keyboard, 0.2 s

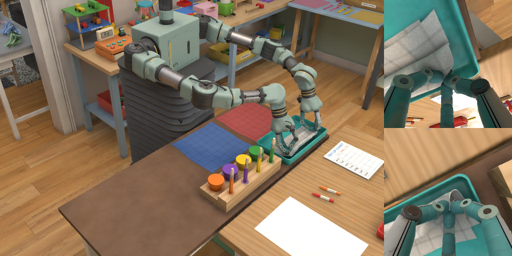R 381 964 1185, 27 92 -28, -92 33 19, 2, tips 0 -6 145, 7 8 143, -8 7 142. L 530 961 1325, 27 92 -28, 69 2 72, 1, tips 0 1 145, 13 -8 143, -7 -6 143. Base. Camera 1009, -1 59 81, 100 1 0

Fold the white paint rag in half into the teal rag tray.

R> d2 f7 s4 k1 l1 z5 L> d3 f8 s3 k1 l1 x1
